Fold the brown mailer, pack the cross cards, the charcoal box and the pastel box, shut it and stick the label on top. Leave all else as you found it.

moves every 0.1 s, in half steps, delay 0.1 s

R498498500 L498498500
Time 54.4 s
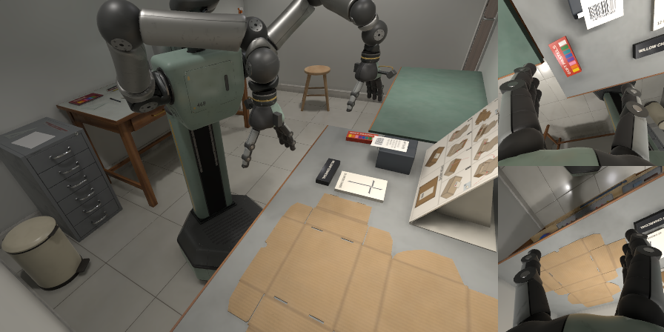C535 R503601410499600500582501558126t500425645i523574647m500574647r477574647e429516415 L598605492500600500419500442126t500576645i523426647m500426647r477426647e562518557

R496494500 L498492502
R496482502e502484500 L496480502e500482496
R496464502e502466498 L496464502e502466496
R498452502e504456500 L496452500e501456494
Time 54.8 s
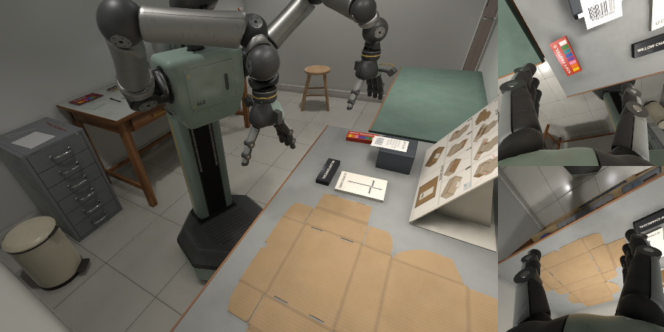C535 R503599410499600500582501558126t500425645i523574647m500574647r477574647e429515415 L598602492500600500419500442126t500576645i523426647m500426647r477426647e562516557

R498444502e504454504 L496444500e497452494
R498450500e504458502 L498448500e499456494
R496458500e504460500 L498456502e503458494
R496460500e504462498 L498460502e503460494
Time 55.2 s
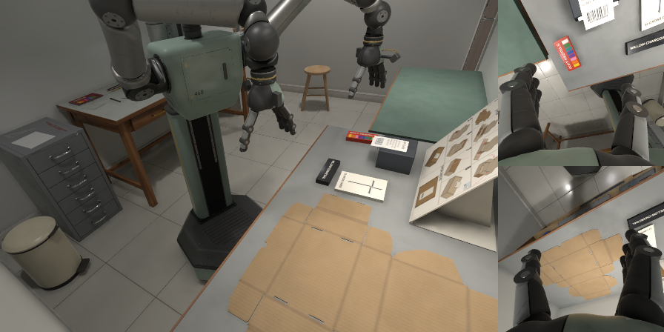C535 R503588410499600500582501558126t500425645i523574647m500574647r477574647e429505416 L598591492500600500419500442126t500576645i523426647m500426647r477426647e561506557

R498460500e504462498 L498460500e503460494
R498470502e505466494 L496468500e506464497
R496486502e504482496
hold
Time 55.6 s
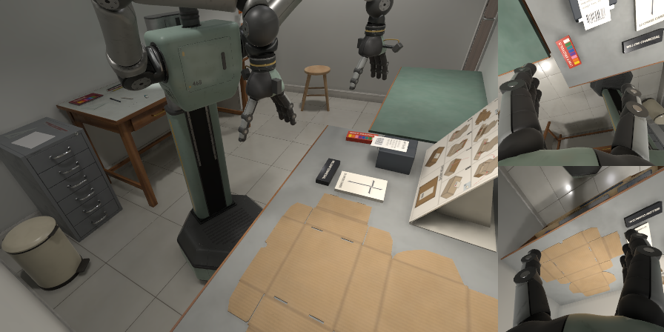C535 R503581410499600500582501558126t500425645i523574647m500574647r477574647e429496415 L598584492500600500419500442126t500576645i523426647m500426647r477426647e562498557

L498498502
hold
hold
hold
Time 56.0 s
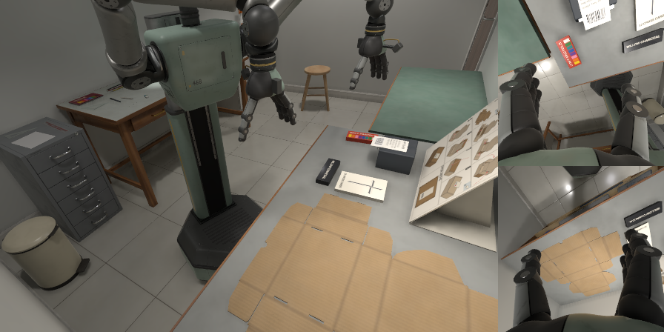C535 R503581410499600500582501558126t500425645i523574647m500574647r477574647e429496415 L598584492500600500419500441126t500576645i523426647m500426647r477426647e562497558

L498498502
L500498504498496500500
L501496508498490500500
L505494513498486498500
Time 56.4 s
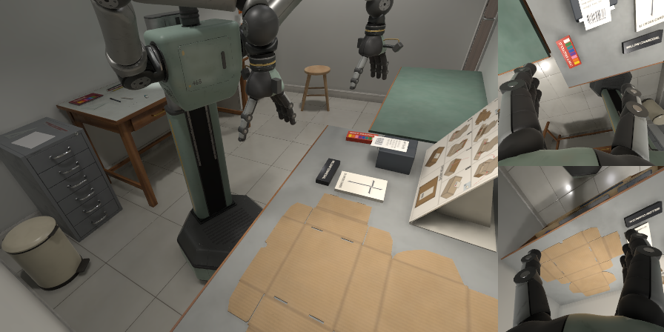C535 R503581410499600500582501558126t500425645i523574647m500574647r477574647e429496415 L598584492500600499420499440126t500576645i523426647m500426647r477426647e562498558

L506494517496482498500e498502514
L508494519494478499500e498504522
L509496523494474499500e499508526
L511496525492470499500e499510530
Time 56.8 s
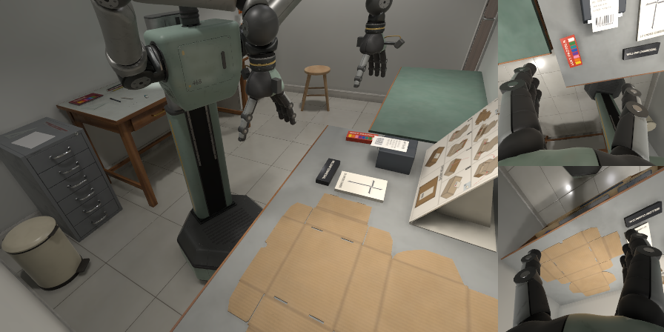C535 R503581410499600500582501558126t500425645i523574647m500574647r477574647e429495415 L600584496501600496430498429126t500576645i523426647m500426647r477426647e562499563

L509498527492466501500e498514536
L509500529490462501500e500518538
L509502529490458503500e499522540
L507506529489456505500e499526540
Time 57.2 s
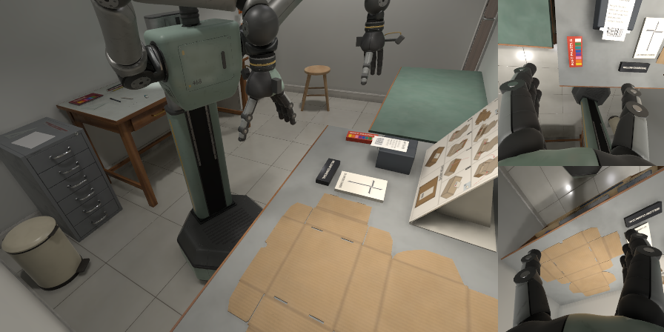C535 R503581410499600500582501558126t500425645i523574647m500574647r477574647e429495415 L603584502502599489452492413126t500576645i523426647m500426647r477426647e561502571

L507510527489454505500e499530542
L505512523487452507500e501534542
L500516518485450510500e501540542
L496520514485448512500e503546541
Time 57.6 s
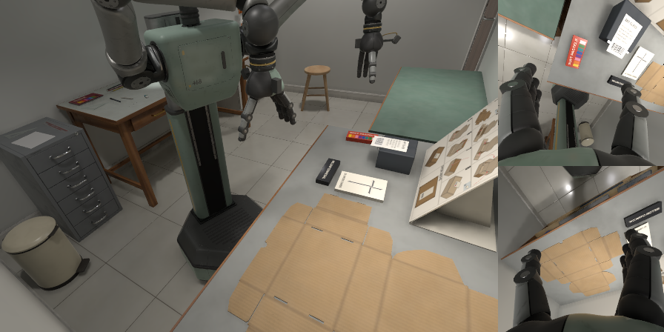C535 R503581410499600500582501558126t500425645i523574647m500574647r477574647e429495415 L605587507502598480485481403126t500576645i523426647m500426647r477426647e561509582

L493524507484448514500e506552537
L492526499486450517500
L487528490484448520500
L482528480484448520500
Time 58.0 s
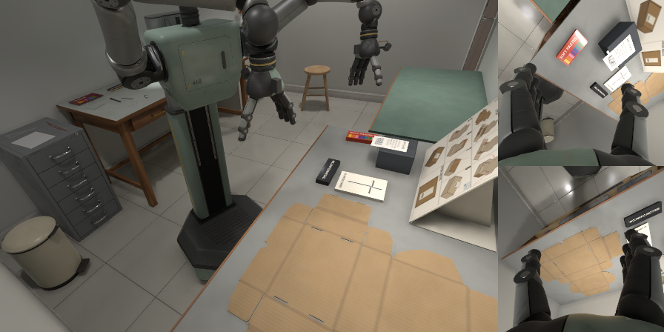C535 R503581410499600500582501558126t500425645i523574647m500574647r477574647e429496415 L604593507500595470526470408126t500576645i523426647m500426647r477426647e561520590

L477528469485448522500e515566514
L474526459485452526500e520568502
L470524448485454528500e523570497
L465520440487456529500e523564489
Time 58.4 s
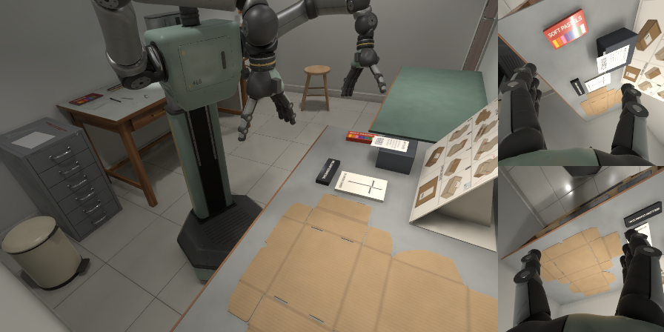C535 R503581410499600500582501558126t500425645i523574647m500574647r477574647e429496415 L600599499497591458563469429126t500576645i523426647m500426647r477426647e564534594

L461516435489456529500e525562479
L458512429491460529500e529562471
L452506422491462529500
L447502417493464529500
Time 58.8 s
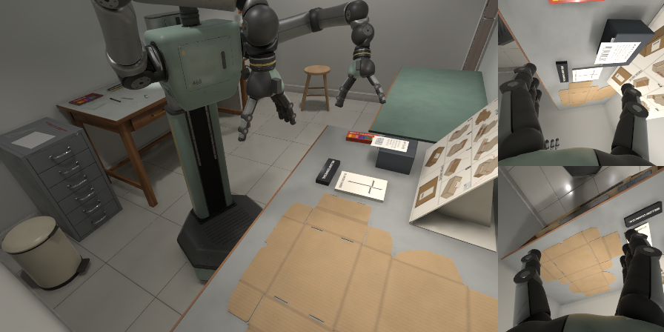C535 R503581410499600500582501558126t500425645i523574647m500574647r477574647e429496415 L592602484492586449587481455126t500576645i523426647m500426647r477426647e569547591

Re506502501 L443498417497464530500e530542445
L441498419499466528500e531528441
L435496416501464526500e530518435
L434498422503464525500e530512429
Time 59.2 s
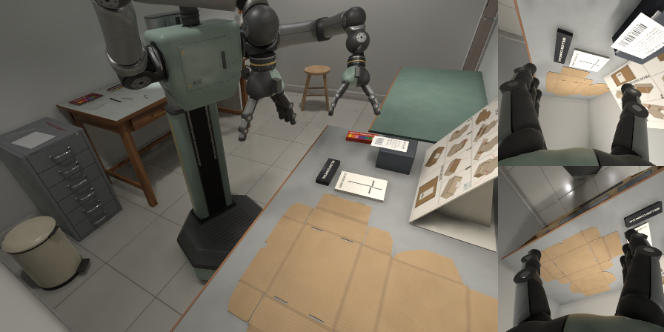C535 R503581410499600500582501558126t500425645i523574647m500574647r477574647e429496415 L580603466488582444598500480126t500576645i523426647m500426647r477426647e575555580

L439498433504466521500e526502432
L439494439504468517500e522490434
R498498502 L440492443504468515500e520482432
L445490450505468513500e516478433
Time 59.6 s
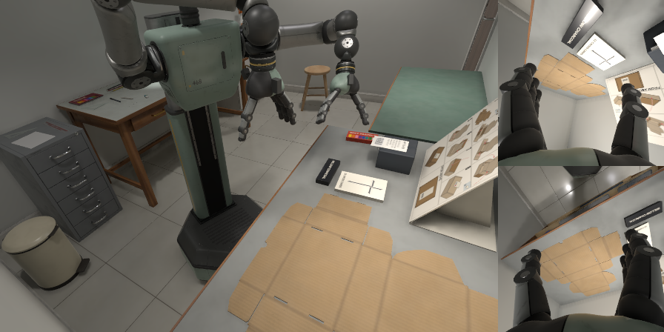C535 R503581410499600500582501558126t500425645i523574647m500574647r477574647e429496415 L567602452491582444599515505126t500576645i523426647m500426647r477426647e581556565

L451490456505468511500e511472435
L456488461503468506500e507464434
L459488467502468504500e505458442
L465488474500470502500e500454448
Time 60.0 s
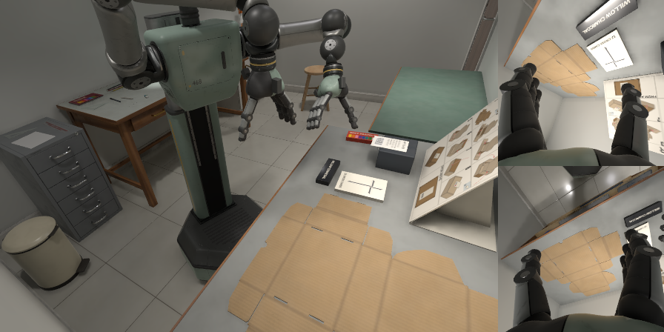C535 R503581410499600500582501558126t500425645i523574647m500574647r477574647e429496415 L557600442498584445594521529126t500576645i523426647m500426647r477426647e583549551

L472486479498470502500e495452451
L480486482498472500500e495448459
L485486486496472500500e489446458
L489486489496474498500e488450462
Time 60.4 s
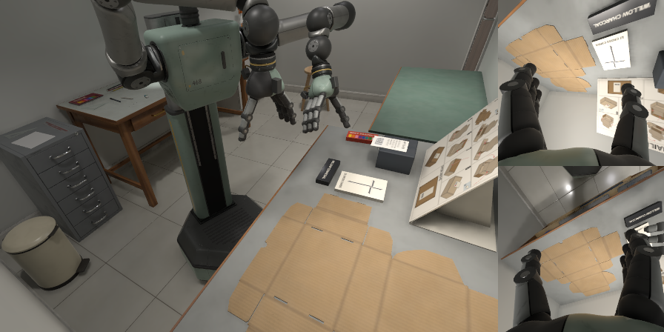C535 R503581410499600500582501558126t500425645i523574647m500574647r477574647e429495415 L553598437510583445585522548126t500576645i523426647m500426647r477426647e582539541

L493486493494474497500e486450468
L498484496494476497500e485454474
L500484498494478497500e485458476
L502486498494480497500e484460478
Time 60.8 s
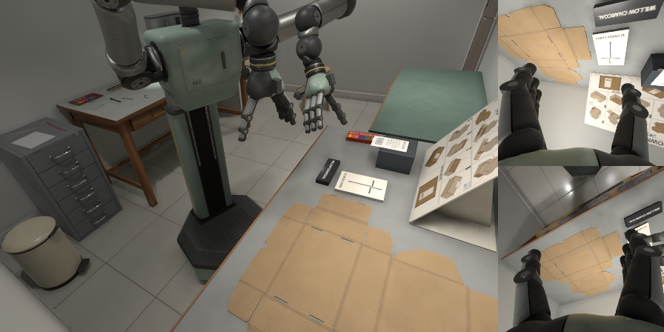C535 R503581410499600500582501558126t500425645i523574647m500574647r477574647e429496415 L552595436521580444575523562126t500576645i523426647m500426647r477426647e580528535

L504486498493482495500e484462482
L506486501493484495500e485468486
L506488501494486497500e487474488
L504488502494488497500e489476491
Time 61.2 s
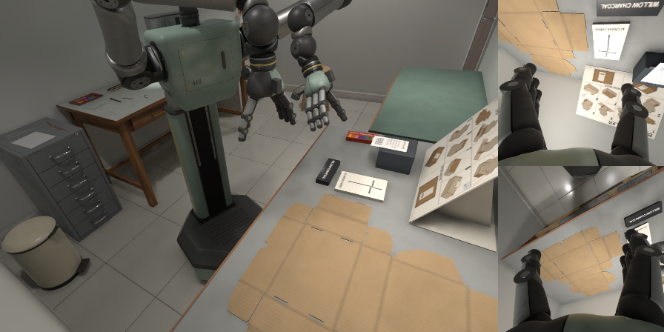C535 R503581410499600500582501558126t500425645i523574647m500574647r477574647e429496415 L554592435531577443567525570126t500576645i523426647m500426647r477426647e576520532

L504490502494490497500e491482493
L504492502496492498500e493486495
Le494492495
L498496500500498500500
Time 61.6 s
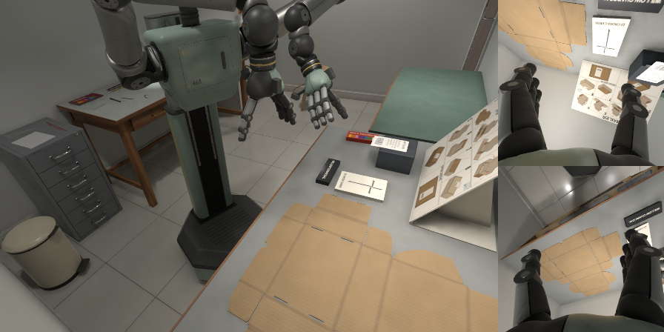C535 R503581410499600500582501558126t500425645i523574647m500574647r477574647e429496415 L556591436536574443562527574126t500576645i523426647m500426647r477426647e574515531

hold
hold
L498498502
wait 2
L496496504
hold
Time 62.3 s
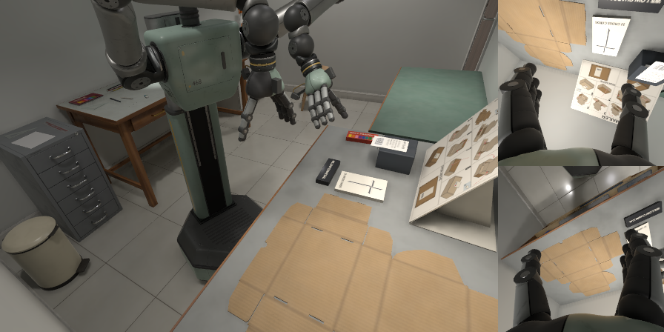C535 R503581410499600500582501558126t500425645i523574647m500574647r477574647e429496415 L556591435536574443562527574126t500576645i523426647m500426647r477426647e574515530

hold
hold
B502499499
B510496496
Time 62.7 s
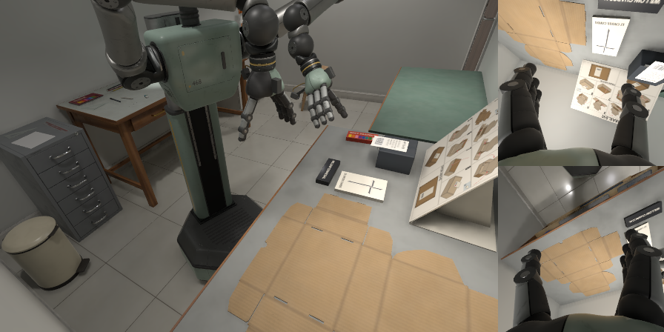C535 R503581410499600500582501558126t500425645i523574647m500574647r477574647e429496415 L555590436536574443562527574126t500576645i523426647m500426647r477426647e574514531

B522491492
B534486488
B542483485
B544483484
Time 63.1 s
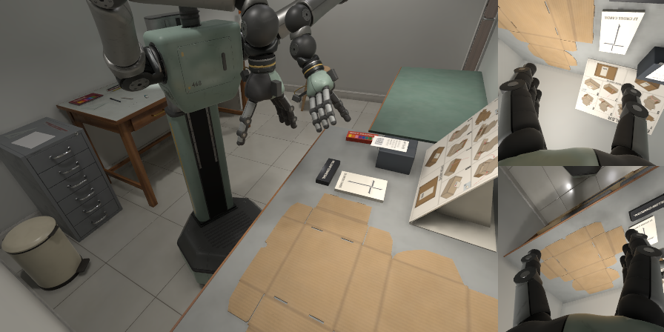C535 R503580400499600499583501556126t500425645i523574647m500574647r477574647e429496406 L556590425534574442563527572126t500576645i523426647m500426647r477426647e576514518

B542483484
B534486487
B524490491
hold
